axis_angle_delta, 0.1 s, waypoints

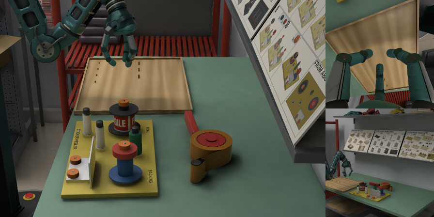R 398 114 141, 2 0 -100, -90 43 -2, 36, tips 0 -26 152, 23 13 153, -22 13 152. Base. Camera 1012 -1202 688, -31 84 -44, 94 35 1

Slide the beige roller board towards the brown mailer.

position: -10.0 6.6 -1.7; rotation: 0.00 0.01 1.00 25.0; gripper: 3.6; thumb: 0.0 0.0 0.0; index: 0.0 0.0 -0.1; middle: 0.0 0.0 0.0
base: 0.0 0.0 0.0
